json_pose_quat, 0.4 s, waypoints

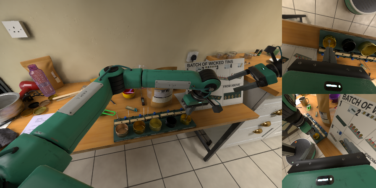R 697 -265 233, 3 77 -64, 100 -4 0, 100. L 582 -93 93, 12 7 -99, -49 87 0, 1. Base. Head 18 38. Camera 138 25 517, 75 24 -62, 31 -95 0
{"right": {"position": [0.697, -0.265, 0.233], "rotation": [0.295, -0.654, -0.626, -0.306], "gripper": 0.100}, "left": {"position": [0.582, -0.093, 0.093], "rotation": [0.068, -0.255, 0.964, 0.018], "gripper": 0.001}, "base": [0.000, 0.000, 0.000], "head": [0.313, 0.662]}

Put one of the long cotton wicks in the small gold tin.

{"left": {"position": [0.581, -0.093, 0.085], "gripper": 0.000}, "head": [0.311, 0.663]}
